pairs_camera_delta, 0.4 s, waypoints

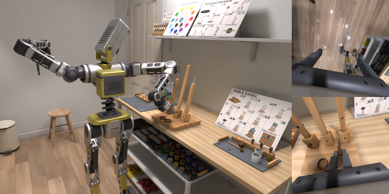R 180 102 1381, 62 50 61, 58 23 -78, 14. L -737 -182 1501, -3 96 29, 84 -13 52, 110. Base. Camera 612, 3 -96 -29

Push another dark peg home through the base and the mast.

R: position x=+0 y=+0 z=+0 rotation rx=+0.0 ry=+0.0 rz=+0.0 grip=-14 | L: position x=+0 y=+0 z=-1 rotation rx=+0.1 ry=+0.0 rz=+0.0 | base forward=+54 left=+0 turn_left=+0.0
